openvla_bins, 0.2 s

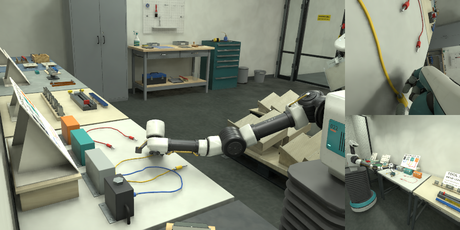R -64 176 1383, 41 69 60, -63 -26 73, 11, tips 17 29 106, 17 66 108, 6 43 74, -10 40 66, -21 39 60. Base. Camera 612, 3 -95 -32

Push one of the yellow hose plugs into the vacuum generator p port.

128 129 128 128 128 128 29 128 128 128 128 128 128 128 128 128 128 128 128 128 128 128 128 128 128
